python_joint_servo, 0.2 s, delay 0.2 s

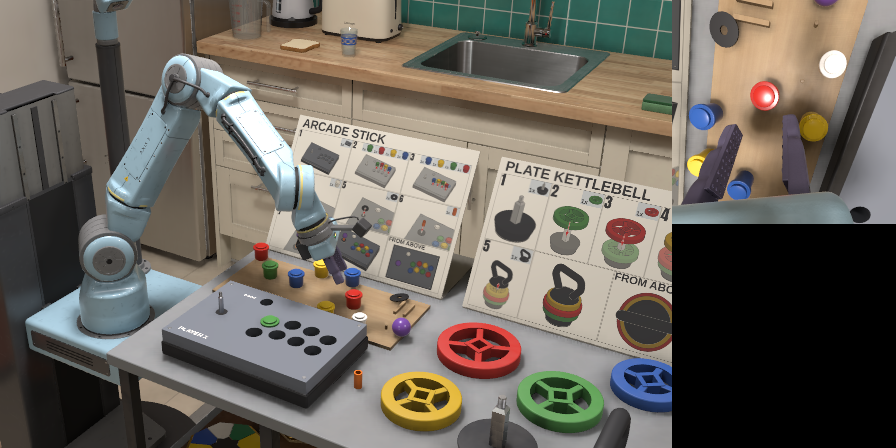R joints 134 -26 124 106 35 52 108, 582 68 86, 39 17 -91, 40 -91 0, 41. Torso joints 322. Camera 1314 -1195 912, -45 77 -44, 86 51 1
arm.servo_j([2.333, -0.458, 2.162, 1.856, 0.614, 0.908, 1.883])
arm.gripper.move(0.041)
torso.move(0.322)

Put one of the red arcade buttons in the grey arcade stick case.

arm.servo_j([2.352, -0.563, 2.164, 1.844, 0.758, 0.904, 1.792])
